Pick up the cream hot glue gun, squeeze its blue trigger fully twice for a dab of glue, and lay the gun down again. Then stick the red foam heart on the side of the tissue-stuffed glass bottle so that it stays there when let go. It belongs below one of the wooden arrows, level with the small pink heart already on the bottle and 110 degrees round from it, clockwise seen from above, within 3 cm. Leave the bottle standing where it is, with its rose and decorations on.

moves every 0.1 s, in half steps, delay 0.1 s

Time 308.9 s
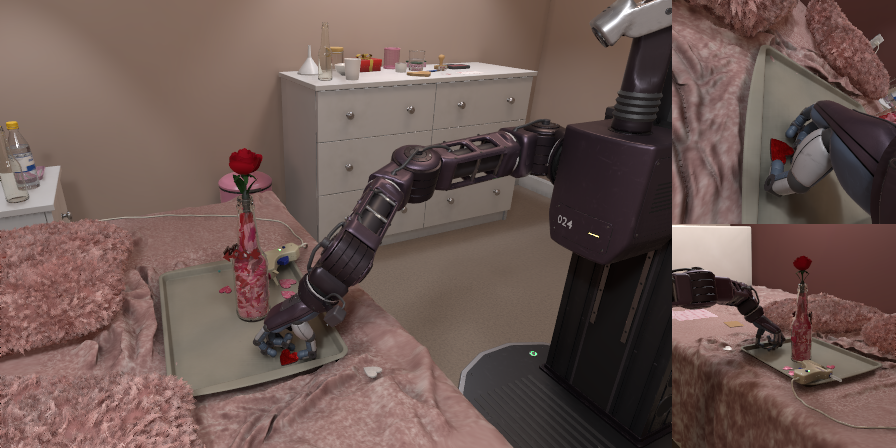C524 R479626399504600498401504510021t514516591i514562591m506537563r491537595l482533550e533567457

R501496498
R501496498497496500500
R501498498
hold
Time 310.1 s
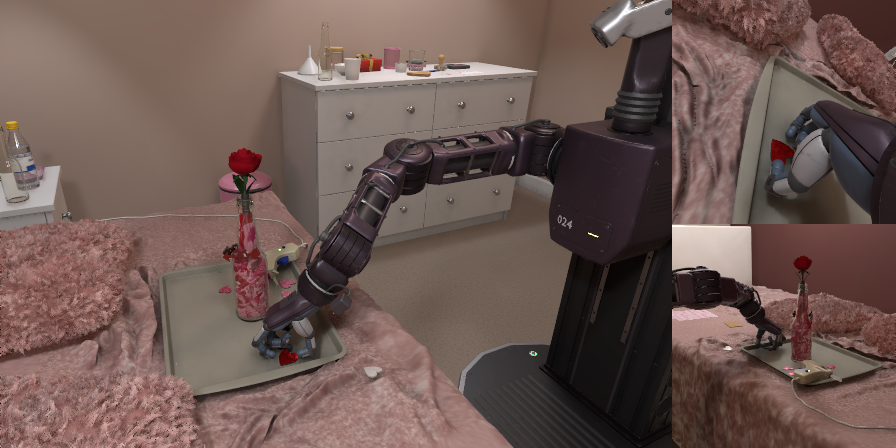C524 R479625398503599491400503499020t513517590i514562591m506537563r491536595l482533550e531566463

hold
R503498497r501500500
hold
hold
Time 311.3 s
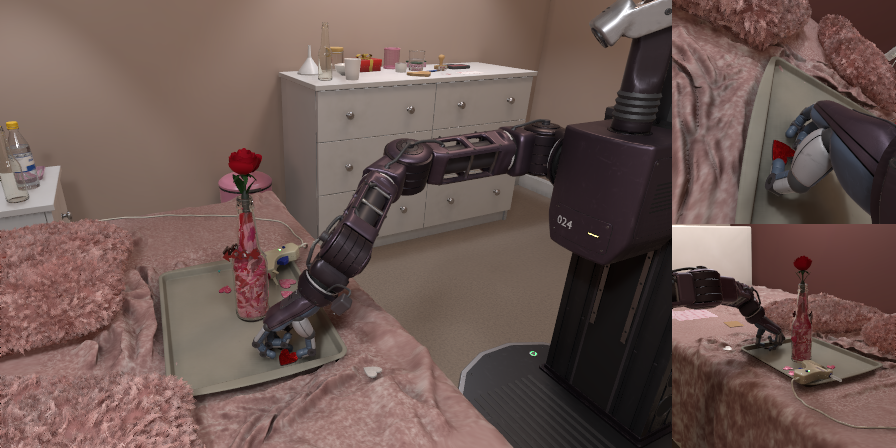C524 R479625398503600491400503499019t513518590i514562591m506537563r490537596l482533550e531566462

Rr501500498
Rr501500498
Rr500500498
Rr500499499
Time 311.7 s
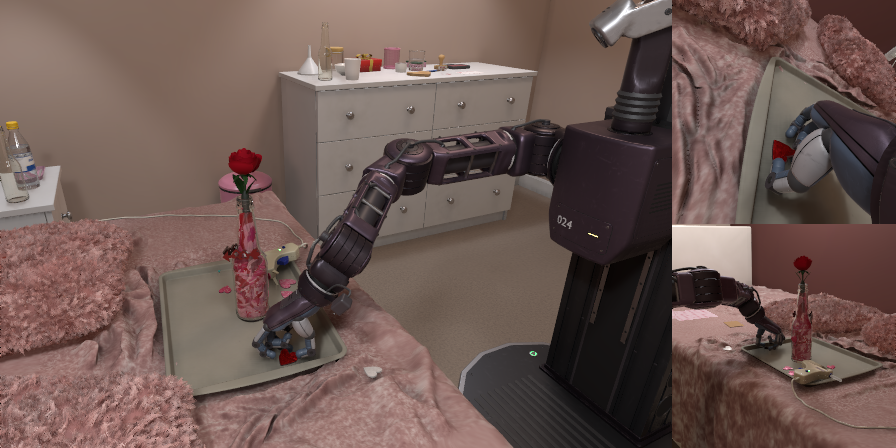C524 R479625398503599491400503499018t514519590i514562591m506537563r491537594l482533550e531566462

R503498500502494501500
R504498498502486504500r500498502
R504498498502482507500r500497501
R504500498504480508500r500497501
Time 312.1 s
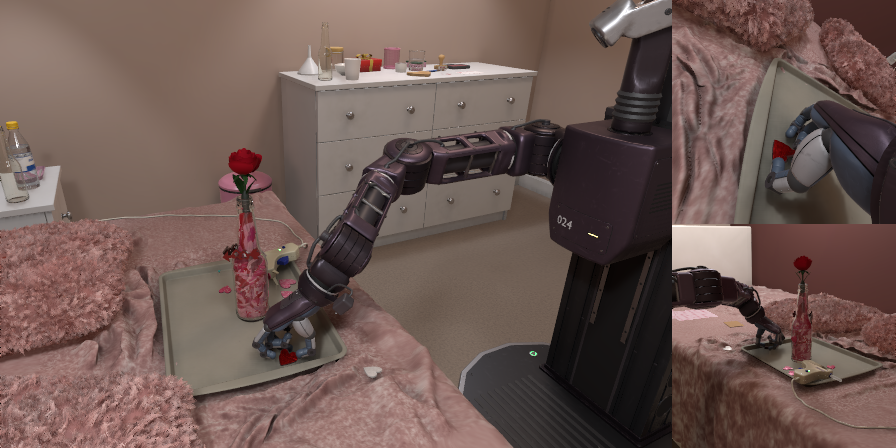C524 R480625398502600492400502494018t514519590i514562591m506537563r491537595l482533550e530566464

R504500498503486505500r500498500
Rr500499499
Rr500502499
Rr500505500
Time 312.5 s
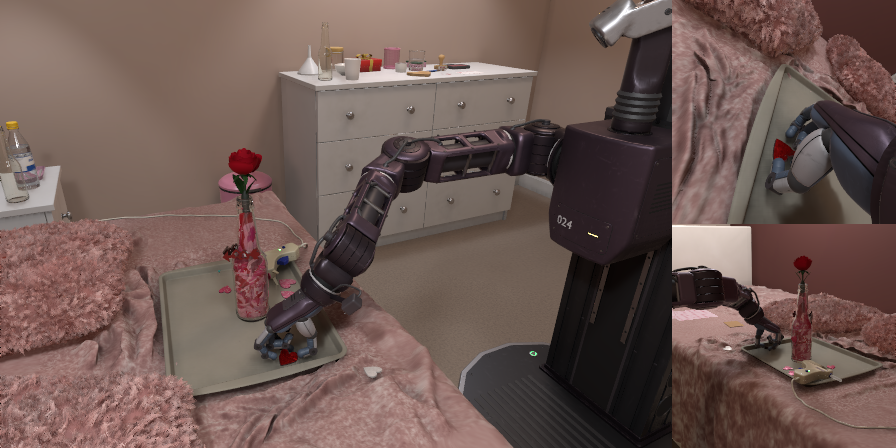C524 R480625398500600493401499486019t513518590i514562591m506537563r491535595l482533550e530566465

Rr500506500
Rr500506500
Rr500503501
R502498501502494501500r500501502
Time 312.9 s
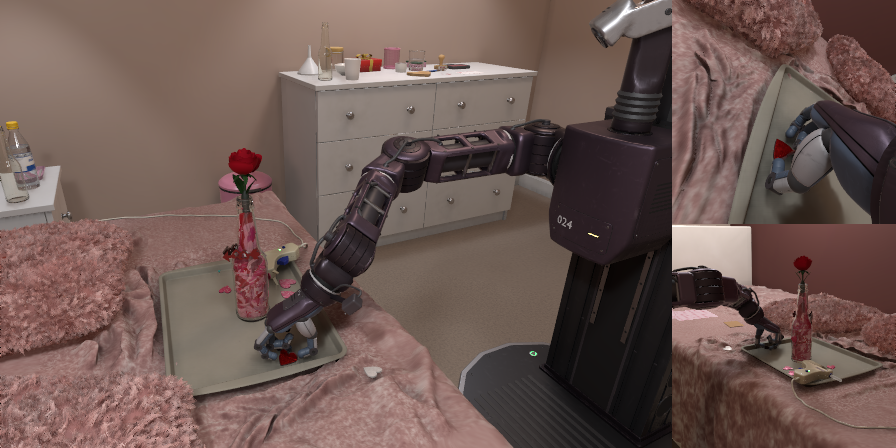C524 R480625397500600493401499486019t513518590i514562591m506537563r491540594l482533550e530566465

R504498501500482503500r500495500
R506498502502472504500r500494500
R507500503502468504500r500494500
R507500503505466504500r501497500
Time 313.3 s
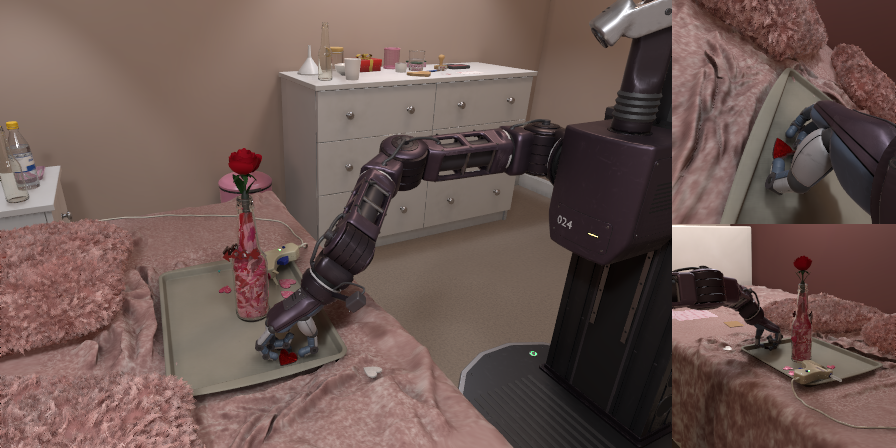C524 R480625398499600494404497473019t513518590i514562591m506537563r491536595l482533550e529566469

R506500502505466504500r501500499
R506498502503472503500r500502499
R504498501500484503500r500505500
Rr499505500
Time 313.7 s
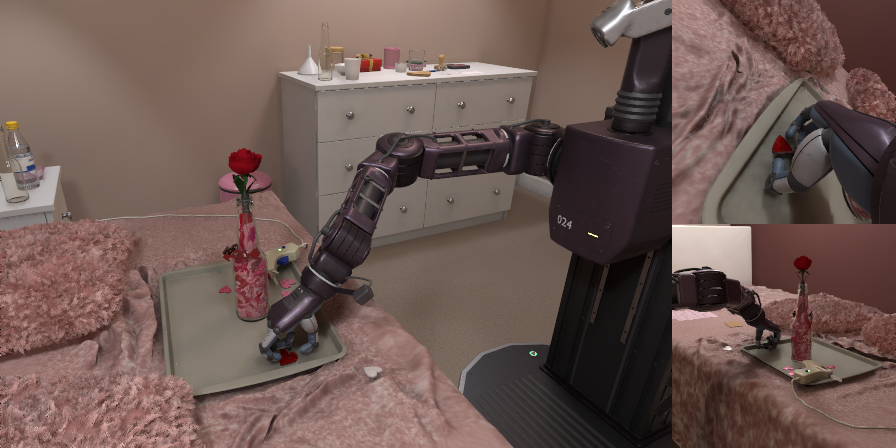C524 R481625399498600496411496454019t513518590i514562591m506537563r491536594l482533550e528566473

Rr499506500
Rr499503501
R500500500r499499502
R496500499r500494500
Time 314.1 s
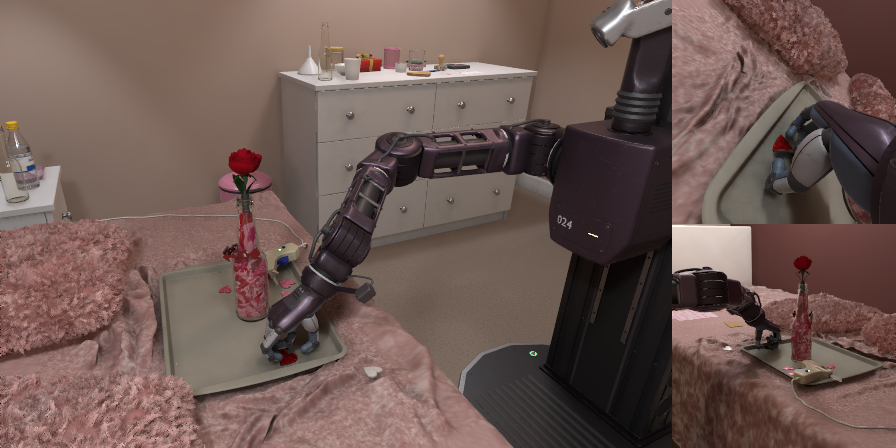C524 R481625399497600496412496453019t513518590i514562591m506537563r490541595l482533550e528566473

R491500498r501494500
R488498498r501496499
R488498498r501500500
R493498497
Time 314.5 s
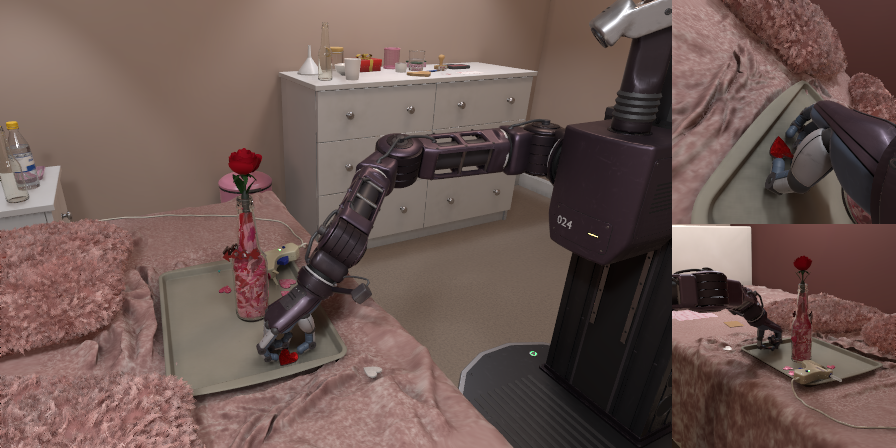C524 R479625399497600496412496453019t513518590i514562591m506537563r491535595l482533550e528566472

Rr500502500
hold
hold
R506488502501508498500t500498500r501495491
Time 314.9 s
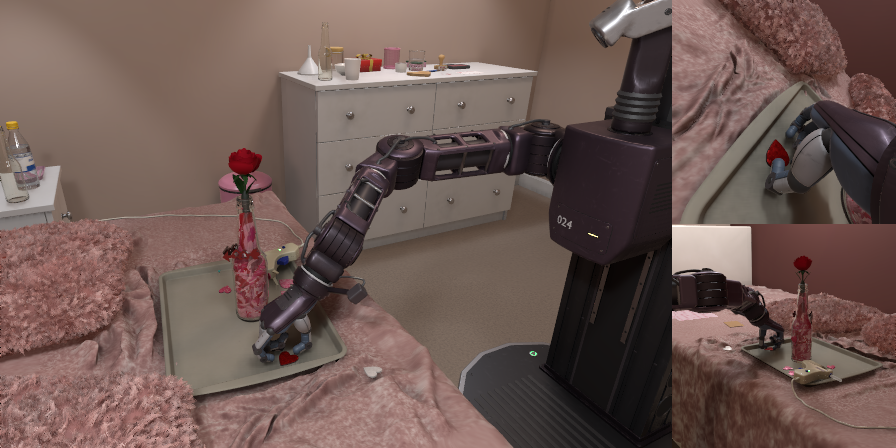C524 R478625398497600496412496453019t513518590i514562591m506537563r491537595l482533550e528567471

R509478505505516497500r501493468
R513480506505522497500r501499464
R513488506505524497500r500504474e504482485
R509496505504518498500
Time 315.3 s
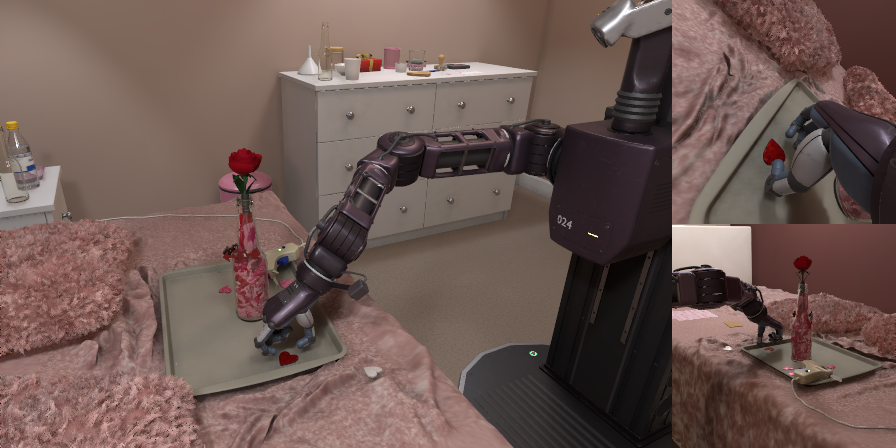C524 R480622399499600499407499463020t513517590i514562591m506537563r492532561l482533550e528564470

Rr500500498
Rr500500499
hold
hold
R498510499499500502500
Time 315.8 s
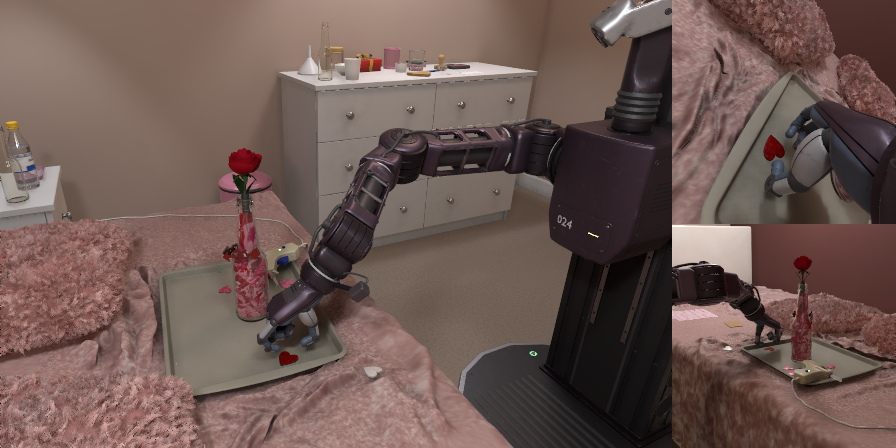C524 R481622400500600500405500468020t513517590i514562591m506537563r492534555l482533550e529563469

R497520497499502504500
R498522499499502504500
R501514498
R501508498
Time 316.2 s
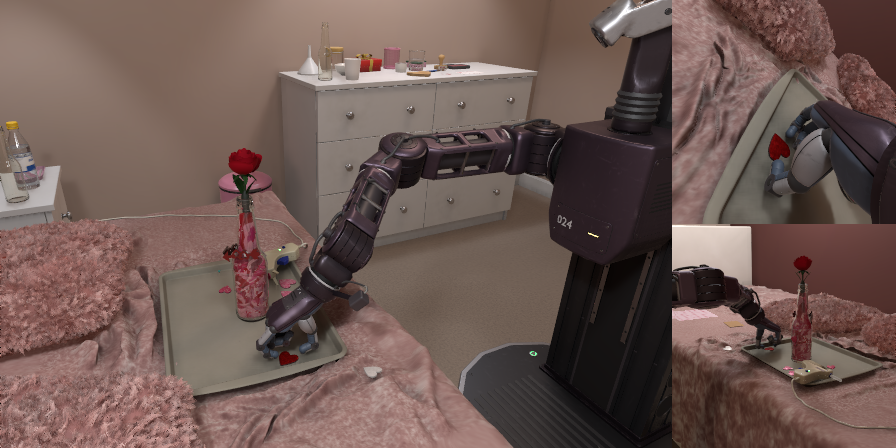C524 R480626400498600499405498469020t513517590i514562591m506537563r492534555l482533550e529565468

R501504498
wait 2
R502500501
R500502500
R498502499
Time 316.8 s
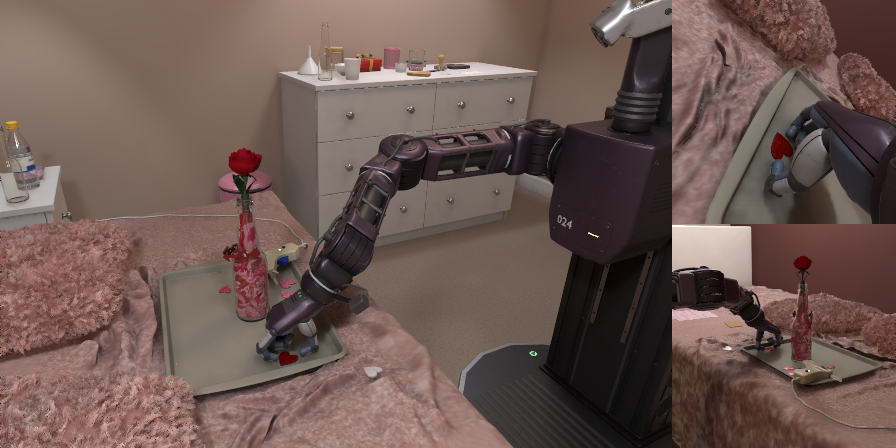C524 R480627400498600499405497469020t513517590i514562591m506537563r492534555l482533550e529566468

R497500497
Rt500500501
R498500499
hold
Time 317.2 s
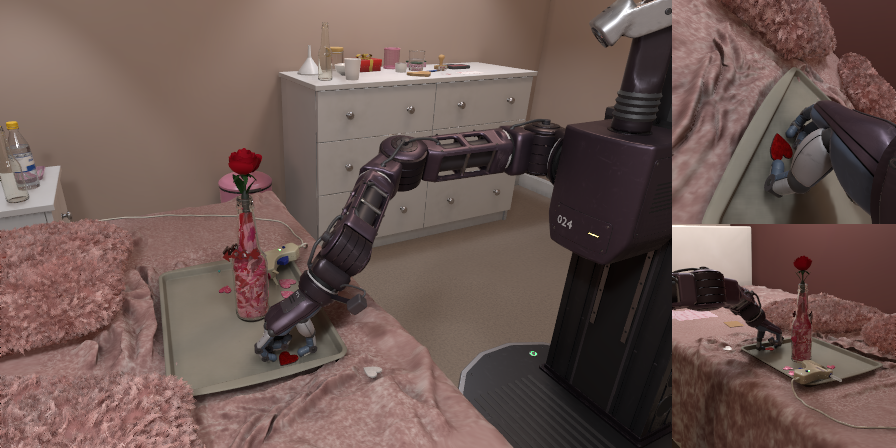C524 R479627399498600499405498469020t513517590i514562591m506537563r492534555l482533550e529566468

hold
hold
R498500499
hold
hold
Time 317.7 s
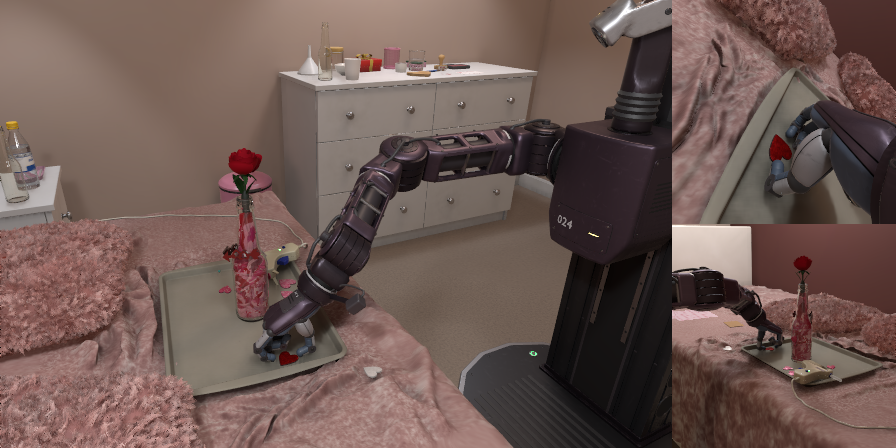C524 R479626399498600499405498469021t513516591i514562591m506537563r492534555l482533550e529566467

R500500497t501500500
hold
Rt501501500
hold
hold
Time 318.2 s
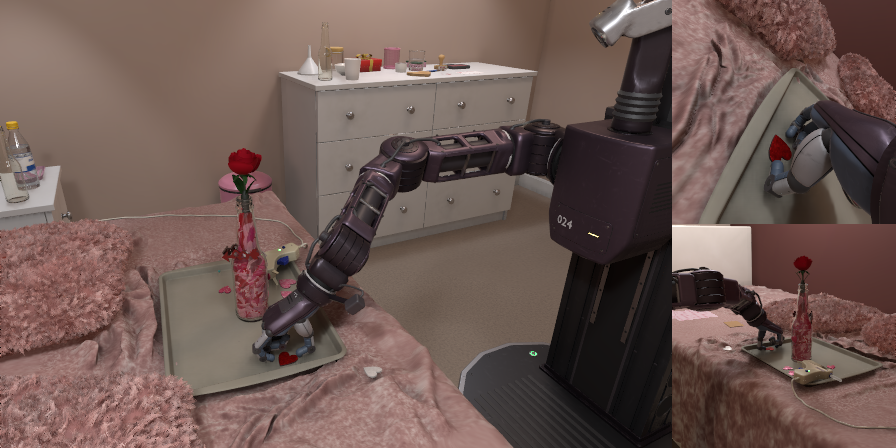C524 R479626399498600499405498469021t514516591i514562591m506537563r492534555l482533550e529566467

hold
R500498500
hold
R498496499
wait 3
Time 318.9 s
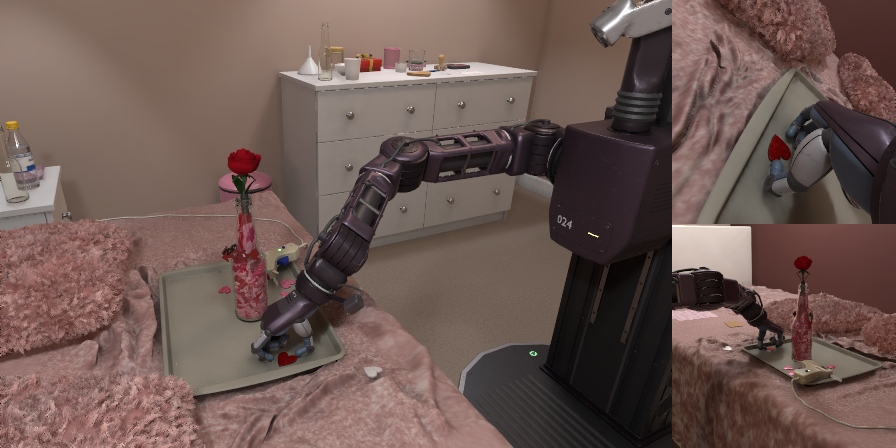C524 R478626399498600499405498469021t514516591i514562591m506537563r492534555l482533550e529566467

R504500501501502498500t500501499i501495500
R507502501501506496500
R506502499501506496500t500502499i500499500
Rt500505499i500498499m500500498r500500499l500500499
Rt500502500i500500501m499500500r499500500l500499500
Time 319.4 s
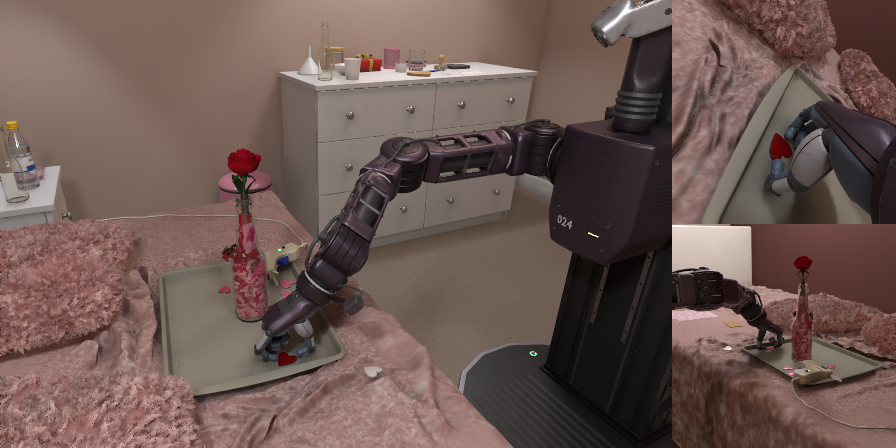C524 R479627399500600500404500472017t514518590i514558591m506537562r492534555l482533550e530567466

R502500501t500502500i501497500m500500499r500500499l500500499
Rt500503499i501496499m500500497r500500497l500500498
R500502500t500504499i501495499m500500497l501500498
Ri500495499m500500497l501500498
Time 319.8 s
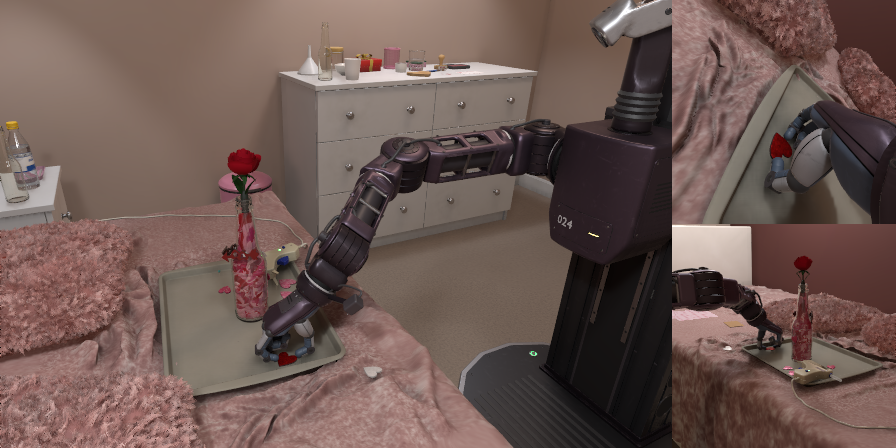C524 R479626399500600500404500472016t515519591i515557591m505537559r492534553l482533548e529567466

Rm500500497r500500498l501501498
Rr500500498l500500498
Rm500500497r500500498l500500498
hold
hold
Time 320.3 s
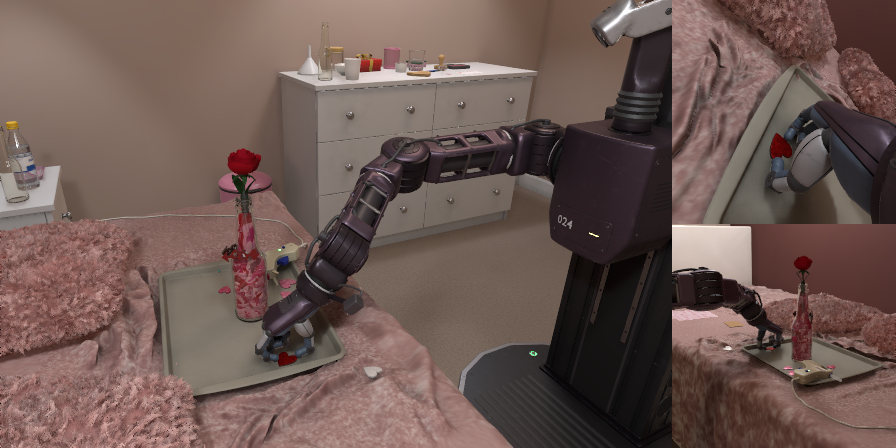C524 R479626399500600500404500472016t514519591i514557591m505537555r492534550l482533545e530567466

R502502501503500497500m500501499r500501499l500501499
R503500500502500494500
R503500500502500491500
R503500500502502491500
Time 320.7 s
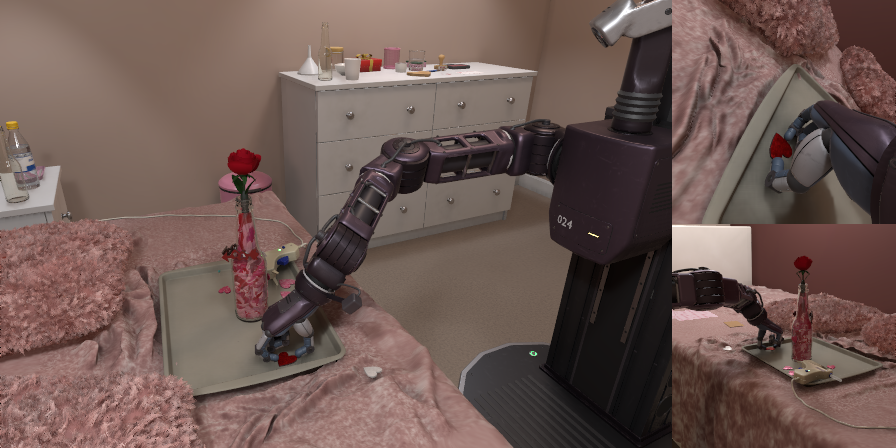C524 R479626399503600501404503472016t514519591i514557591m505538554r492535549l482534544e530567465

R501500498503502490500r499501499
R501500498503502490500
R501500498503502493500
hold
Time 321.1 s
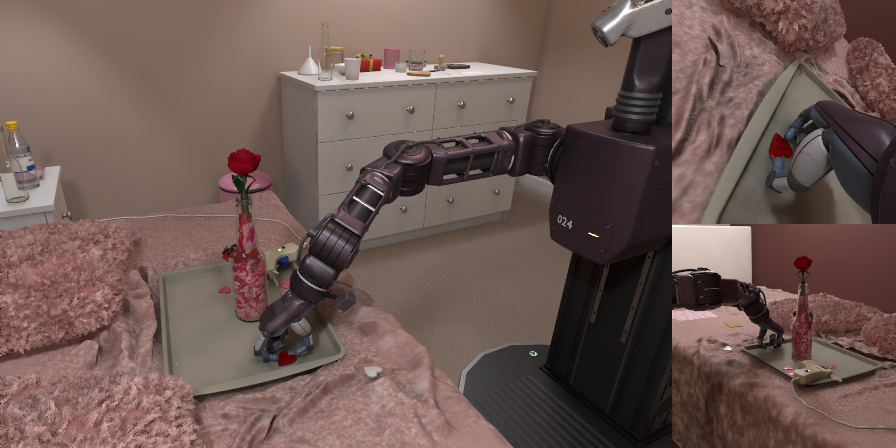C524 R479626399510600502404510473016t514519591i514557591m505538554r491535548l482534544e531567463

hold
hold
R500500500501502496500
R500500500502502491500
R501498498503504490500
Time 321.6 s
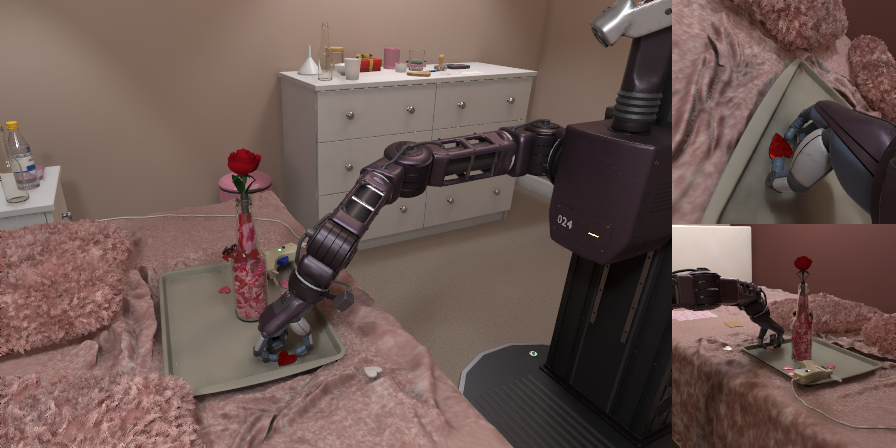C524 R479626399512599503404512474016t514519591i514557591m505538554r491535548l482534544e531568461

R501500498503504490500
R501500498503506490500
R501500498503506490500
hold
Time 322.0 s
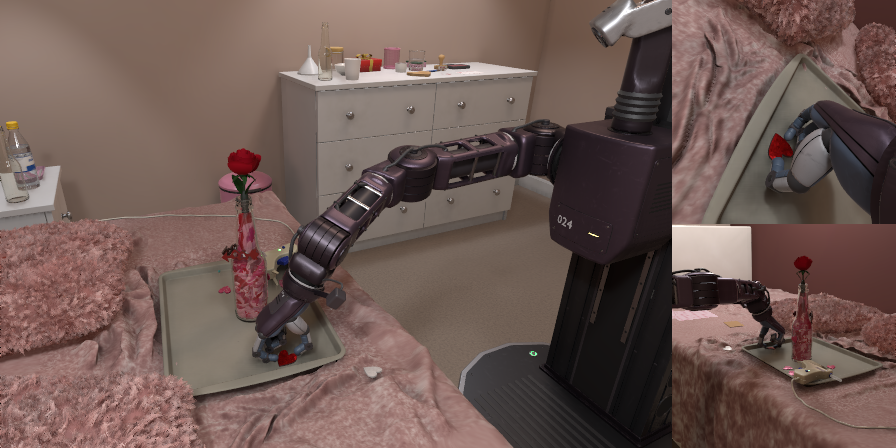C524 R479626399519598504405519477016t514520591i514557592m505538554r491535548l482534544e533568456

hold
hold
hold
R501500498501504496500
